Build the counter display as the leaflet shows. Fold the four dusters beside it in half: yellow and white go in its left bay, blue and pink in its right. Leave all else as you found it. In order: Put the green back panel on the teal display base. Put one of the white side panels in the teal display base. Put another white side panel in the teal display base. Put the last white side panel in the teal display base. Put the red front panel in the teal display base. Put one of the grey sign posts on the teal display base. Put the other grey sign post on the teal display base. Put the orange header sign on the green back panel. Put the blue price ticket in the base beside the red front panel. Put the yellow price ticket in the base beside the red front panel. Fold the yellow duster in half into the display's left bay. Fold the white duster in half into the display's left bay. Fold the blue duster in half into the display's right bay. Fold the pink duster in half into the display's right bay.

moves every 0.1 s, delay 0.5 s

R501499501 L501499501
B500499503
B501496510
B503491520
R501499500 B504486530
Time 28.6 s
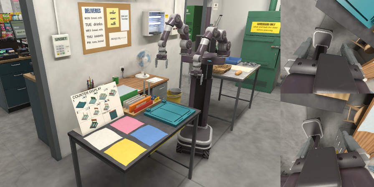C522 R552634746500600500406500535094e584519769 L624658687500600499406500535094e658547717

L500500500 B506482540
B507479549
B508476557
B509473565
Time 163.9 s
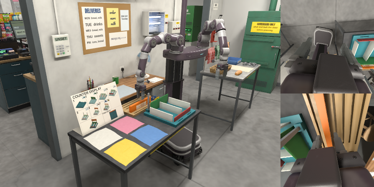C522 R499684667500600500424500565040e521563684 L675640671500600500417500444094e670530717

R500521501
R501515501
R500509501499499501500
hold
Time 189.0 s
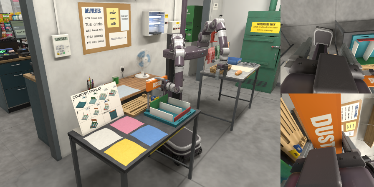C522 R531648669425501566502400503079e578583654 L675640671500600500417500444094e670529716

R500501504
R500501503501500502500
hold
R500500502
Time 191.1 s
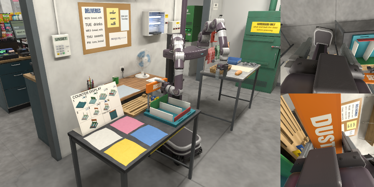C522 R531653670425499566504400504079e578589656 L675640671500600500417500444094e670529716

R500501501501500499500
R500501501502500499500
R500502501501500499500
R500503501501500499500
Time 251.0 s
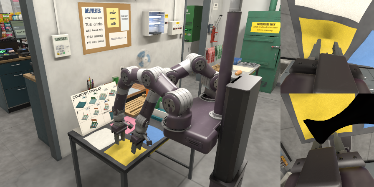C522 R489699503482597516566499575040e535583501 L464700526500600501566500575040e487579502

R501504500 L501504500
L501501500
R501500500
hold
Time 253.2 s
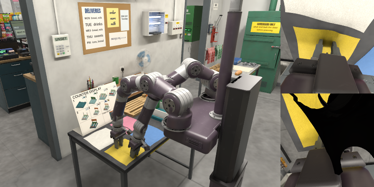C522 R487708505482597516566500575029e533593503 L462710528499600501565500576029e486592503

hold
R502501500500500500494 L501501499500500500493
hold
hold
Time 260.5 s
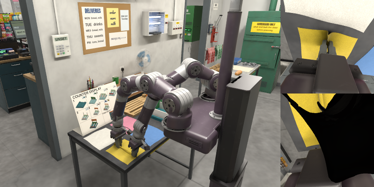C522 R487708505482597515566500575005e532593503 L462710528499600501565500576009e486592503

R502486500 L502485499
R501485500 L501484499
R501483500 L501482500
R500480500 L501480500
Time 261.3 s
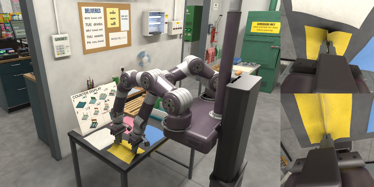C522 R487701505482597515566500575002e533586503 L462702527499600501565500576009e487584502

R501477500 L502477500
R501476500 L502476500
R501474500 L501473500
R501471501 L501471499
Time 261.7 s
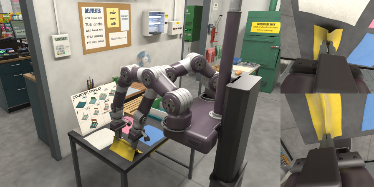C522 R487692505482597515566500575002e534578504 L462694527499600501565500576009e487576501

R501470500 L501470500
R501471500 L501470500
R501473500 L501473500
R501477501 L501477500
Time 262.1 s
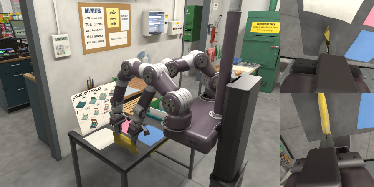C522 R487682505482597515566500575002e536570504 L462684527499600501565500576009e489568499

R501484500 L501484500
R500490500 L501489500
R501495500
L501498500
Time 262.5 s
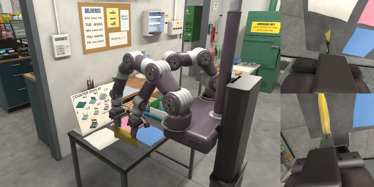C522 R487670505482597515566500575002e540560505 L462672527499600501565500576009e492558497

hold
hold
R501499500500500501500
hold
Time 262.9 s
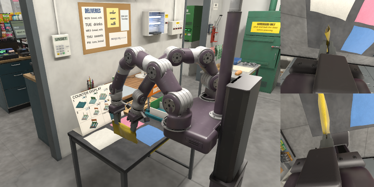C522 R487663505482597515566500575002e542555505 L462665527499600501565500576009e493553495

hold
hold
hold
hold
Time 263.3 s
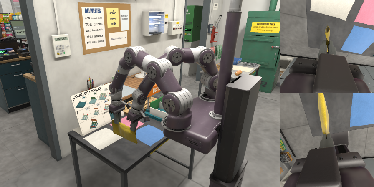C522 R487663505482597515566500575002e542555505 L462664527499600501565500576009e493553495

hold
hold
hold
hold
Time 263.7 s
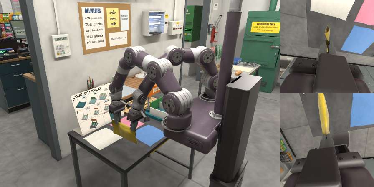C522 R487663505482597515566501575002e542555505 L462664527499600501565500576009e493553495

hold
hold
B500499500
B501495500
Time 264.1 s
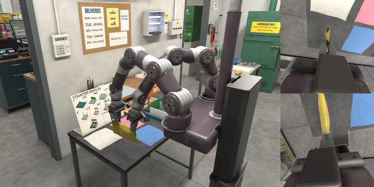C522 R487663505482597515566501575002e542555505 L462664527499600501565500576009e493553495

B502486500
B503476500
B503466500
B504458500
B506451500
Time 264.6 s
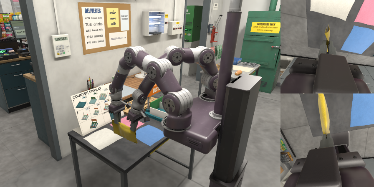C522 R487663505482597515566501575002e542555505 L462664527499600501565500576009e493553495

B507444500
B507439500
B507435500
B508432500
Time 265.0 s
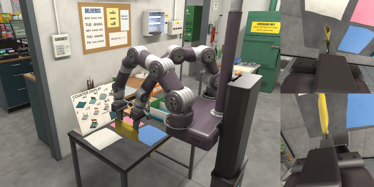C522 R491663512482597515566500575002e548555513 L467665534499600501565500576009e499553503

B508430500
B508430500
B508432500
B508435500
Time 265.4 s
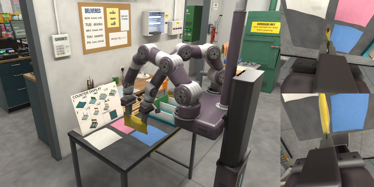C522 R505663532482597515566500575002e561555532 L480665554499600501565500576009e512553522

B507439500
B506444500
B506451500
B505458500
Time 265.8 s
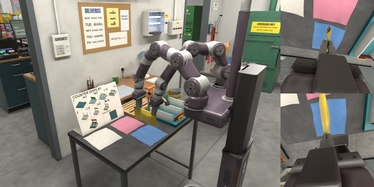C522 R522663556482597515566501575002e578555557 L498664578499600501565500576009e529553546

B504466500
B503475500
B502485500
L499499497
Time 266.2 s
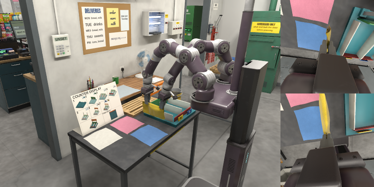C522 R537663579482597515566501575002e592555579 L513664601499600501565500576009e544553568

hold
hold
hold
hold
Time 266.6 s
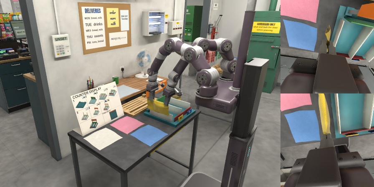C522 R546662592481597515566501575002e601555591 L521664613499600501565501576009e552553581

hold
hold
hold
hold
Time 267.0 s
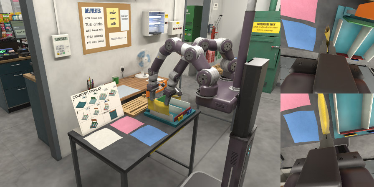C522 R546663592482597515566501575002e602555592 L522664614499600501565500576009e553553582

hold
hold
hold
hold
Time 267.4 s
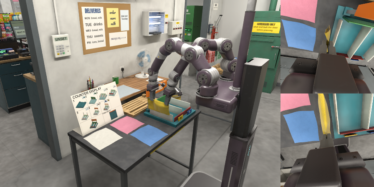C522 R546663592482597515566501575002e602555593 L522664614499600501565500576009e553553582

hold
hold
hold
hold
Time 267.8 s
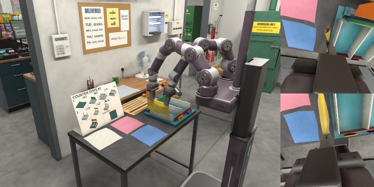C522 R546663592482597515566501575002e602555592 L522664614499600501565500576009e553553582

hold
hold
hold
hold
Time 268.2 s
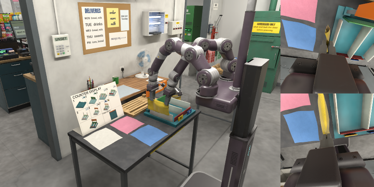C522 R546663592482597515566501575002e602555593 L522664614499600501565500576009e553553582

R503499503 L503499503
R505500506 L505500506
R509501511 L509501511
R512502516 L512501516
R515502520 L515501520
R516503522 L516503522
R515507520 L515508520
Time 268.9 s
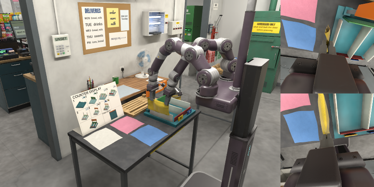C522 R546663592482597515566501575002e602555593 L522664614499600501565500576009e553553582

R512513515 L512513515
R507517509 L508517509
R505520504 L504520505
R504521502 L503521503
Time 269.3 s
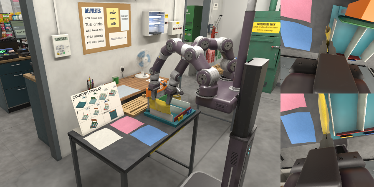C522 R551664599482597515566501575002e604553596 L526665621499600501565500576009e556555586

R504520503 L504521503
R506518504 L506519504
R508517506 L506516505
R508513507 L507513506
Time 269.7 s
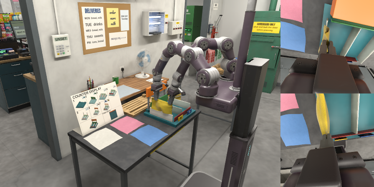C522 R555669606482597515566501575002e604555600 L531671628499600500565500576009e558560591

R508511507 L508511508
R508509508 L509509509
R508509508 L509509508
R509509508 L508509508
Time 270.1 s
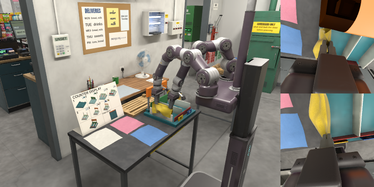C522 R557678607482597515566500575002e602562601 L532680629499600501565500576009e557567594

R509510508 L509510508
R509510508 L509509509
R509510508 L508509508
R509509508 L508509508
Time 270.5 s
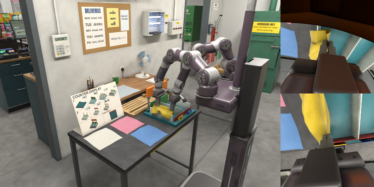C522 R560684611482597515566500575002e603567603 L535685632499600501565500576009e559572597

R508510508 L508510508
R508510507500500500500 L508511508
R508510507 L507511507
R508510507 L507510506
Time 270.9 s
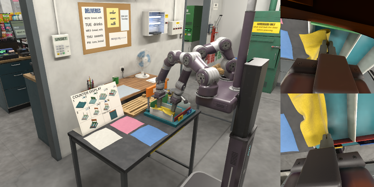C522 R563688614482597516566500575002e604570605 L539690636499600501565500576009e561577599

R507510506 L507509507
R507510506 L507509507
R507509506 L506509506
R506508505 L506509505
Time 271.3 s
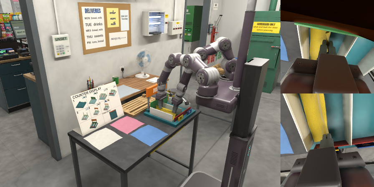C522 R566693618482597515566500575002e606574607 L542694640499600501565500576009e563582602

R505507504500500500500 L505507504
R504505503 L504505502
R502502501 L502502502
R502502500
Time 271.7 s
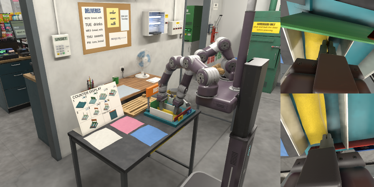C522 R569697621482597515566500575002e608578609 L544699643499600501565500576009e564587603

hold
hold
L501499499
hold
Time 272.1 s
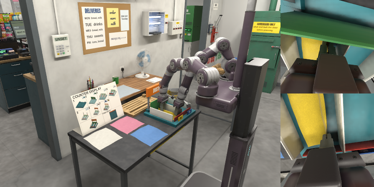C522 R571701623482597515566501575002e609581611 L546702645499600501565500576009e566591604

hold
R500499499 L500499499
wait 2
R500500499
hold
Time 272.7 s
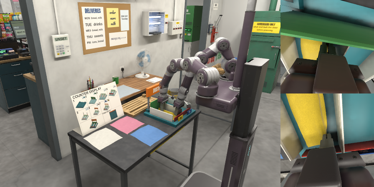C522 R571701623482597515566500575002e609582611 L546703645499600501565500576009e566592605

hold
R501499499
R501499499500500500518 L500499499500500500511
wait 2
L501499499
hold
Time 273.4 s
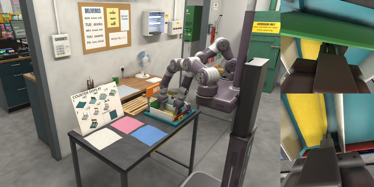C522 R571701623482597515566500575002e609582611 L546703645499600501565500576009e566592604

hold
R501498500
R501497500 L501497500
R501495500 L501495500
R501493500 L502493500
R502491500 L502491500
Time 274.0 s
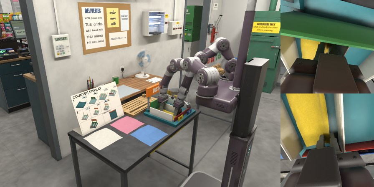C522 R571701623482597515566500575020e609582611 L546703645499600501565500576020e566592604

R502490500 L502489500
R502488500 L501487500
R500485500 L501485500
R500481499 L500481499
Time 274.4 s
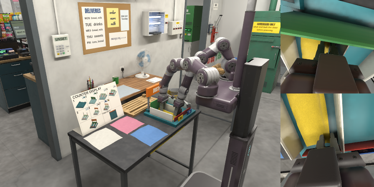C522 R571700623482597515566500575020e609581611 L546702645499600501565500576020e566591604

R500478499 L500477498
R499475498 L500475498
R499476498 L499475497
R497477495 L496476495
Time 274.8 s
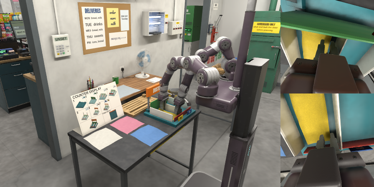C522 R571696624482597515566501575020e610577611 L547698646499600501565500576020e566587604

R493479492 L493478491
R489482487 L489482486
R486486483 L486486483
R485488482 L486488482
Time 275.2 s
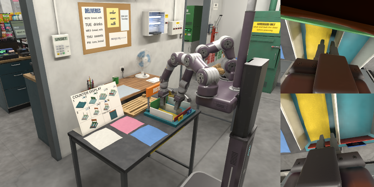C522 R571687623482597515566501575020e610568611 L547689645499600501565500576020e567579603

R487490484 L488490484
R492493489 L492493489
R496496494 L495495494
hold
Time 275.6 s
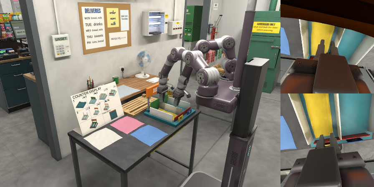C522 R568678620482597515566501575020e609560609 L543680642499600501565500576020e565570600

R500499499
L501499499
hold
R501499499500500501520 L501499499500500500520
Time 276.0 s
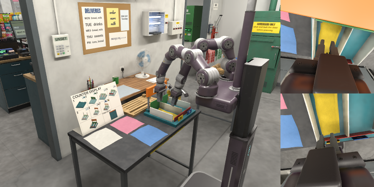C522 R563674614482597515566500575020e606557605 L538676636499600501565500576020e562566596

R499500497 L499499497
R496500494500500500500 L496500494
R491501488e489502493 L490501488e497501497
R487502483e492501495 L486502483e489499493
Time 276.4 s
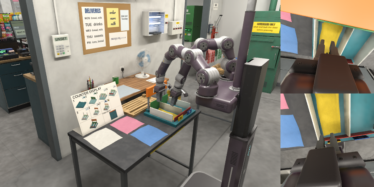C522 R562674613482597515566500575020e606557604 L537676635499600501565500576020e562565596

R482502478e488507487 L482502479e492499495
R480503476e488510485 L480502475
R479503475e488511485 L479502474
R479502474e489512485 L480503474
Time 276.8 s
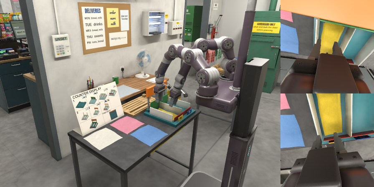C522 R561674612482597515566501575040e605558604 L536676633499600501565500576040e561565595

R479502474e490512485 L479502476
R480503476e490513486 L479502476
R482502478500500501500e491512487 L482502478
R485502481 L485502480
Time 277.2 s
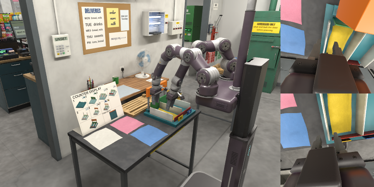C522 R552676602482597515566500575040e600560598 L528677624499600501565500576040e555564591

R490501487 L490501486
R494500492 L494500492
hold
R500499499
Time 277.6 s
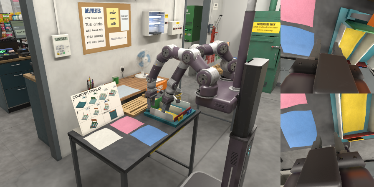C522 R543677592482597515566500575040e596566592 L518679614499600501565500576040e549565585

R501499500
hold
hold
hold
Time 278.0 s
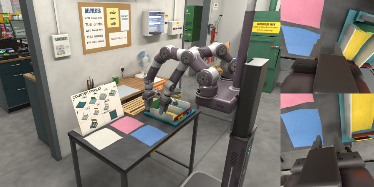C522 R539678586482597515566500575040e594569588 L514680608499600501565500576040e545565581

R502499501
hold
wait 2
B501502500
B504508500
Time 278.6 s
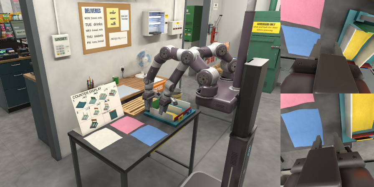C522 R539678586482597515566501575040e593569588 L514680608499600501565500576040e545565581

L501499500 B507517500
B511526500
B515535500
B519543501
B522549501
